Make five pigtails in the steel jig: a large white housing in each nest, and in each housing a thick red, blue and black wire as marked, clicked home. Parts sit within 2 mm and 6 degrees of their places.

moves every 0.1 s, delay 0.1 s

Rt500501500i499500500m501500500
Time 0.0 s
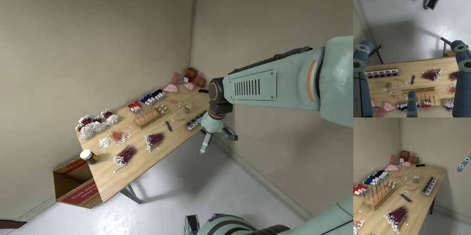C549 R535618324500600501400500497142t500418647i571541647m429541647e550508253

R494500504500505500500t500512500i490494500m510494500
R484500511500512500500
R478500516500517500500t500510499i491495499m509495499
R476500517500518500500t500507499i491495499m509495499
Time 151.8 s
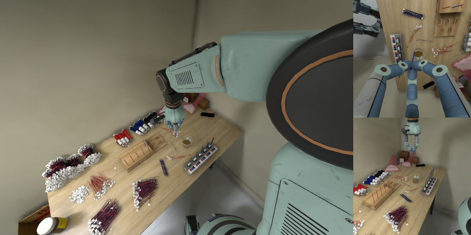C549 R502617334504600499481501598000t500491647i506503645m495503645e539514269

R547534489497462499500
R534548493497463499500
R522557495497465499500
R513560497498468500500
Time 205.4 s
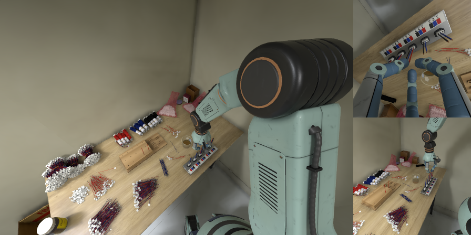C549 R533659336512599500409511541014t500485647i513507646m487507646e540525289

R445491501503535502500
R447496501504536502500
R450498501504536502500
R451499500503537503500
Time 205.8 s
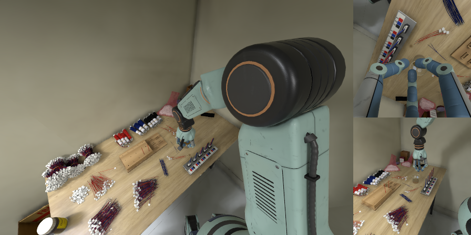C549 R512654336510599500439506579014t500485647i513508647m487508647e532526286

R452500500503537503500
R454501501503536503500
R453501501503536503500
R452501501502537503500
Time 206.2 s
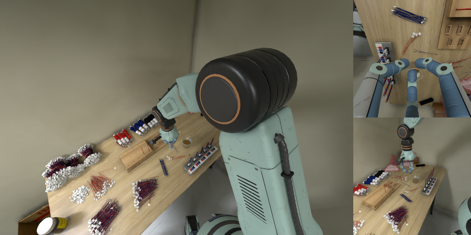C549 R490654337507600500490500600014t500485647i513508647m487508647e523530288

R451502501502537503500
R450503500502536503500
R448504500501534503500
R451506501501531503500
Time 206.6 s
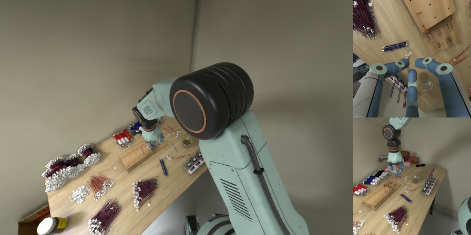C549 R468654337503600501545498589014t500485647i513508647m487508647e512536289

R461510501501525502500
R473511500501517502500
R486508500500509501500
hold
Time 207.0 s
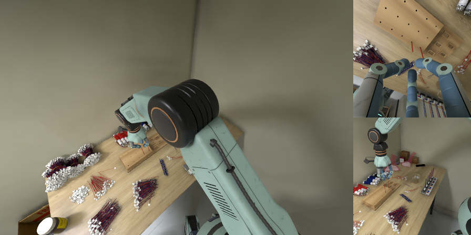C549 R451658337501600501575499566014t500485647i513508647m487508647e503544290

hold
hold
hold
R498506502501500498500
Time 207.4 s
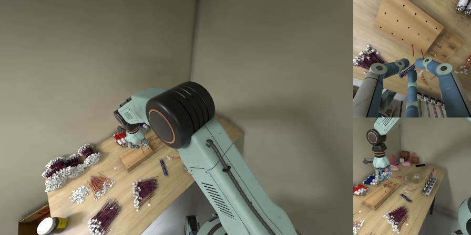C549 R450659337500600500577500564014t500485647i513508647m487508647e502545291

R496513504501500497500
R496520503501500498500
R499523502501500499500
R501519500
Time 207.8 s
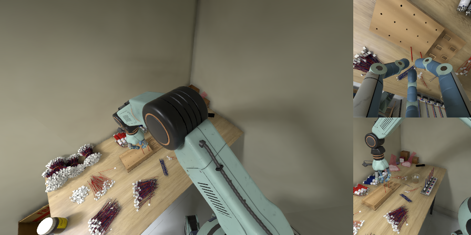C549 R449664338503600501577497564014t500485647i513508647m487508647e499550292

R501512500
hold
R500501500
R500500500
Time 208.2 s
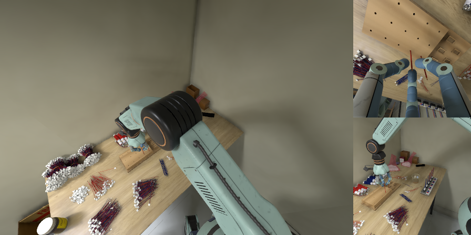C549 R449670339504600502577496564014t500485647i513508647m487508647e498553293

hold
Rt500507500i492496499m507495499
hold
Ri494496499
hold
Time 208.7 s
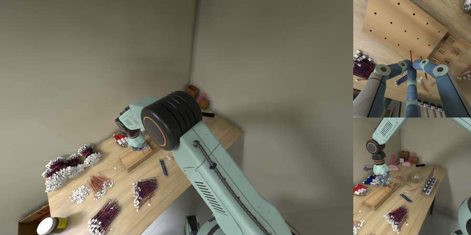C549 R449670339504600502577496564001t500491647i507505646m492504646e498553293

Ri497497498m504498498
Rt500502498i495497497m506498497
Rt500503498i494496496m507497496
Rt500504497i493496495m508497495
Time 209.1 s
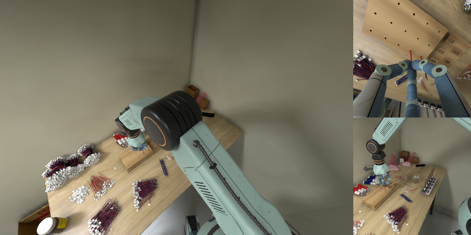C549 R449670339504600502577496564000t500491647i507503646m494503646e498553293

Rt500505497i492496495m508497495
Rm509497495
hold
hold
